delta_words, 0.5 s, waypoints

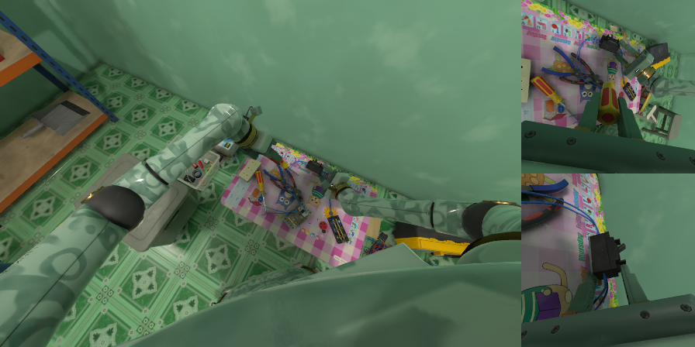R 268 685 309, -22 51 83, 26 -79 56, 38. L 46 499 274, 62 78 -7, 64 -56 -53, 25. Camera 1013, 0 92 40, 100 0 0

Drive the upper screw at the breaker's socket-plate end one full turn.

R right 5 down 12 near 3 tipnear 14 cw 4 tipleft 15 close 10 L left 18 down 20 near 15 tipnear 12 ccw 9 tipright 7 close 10
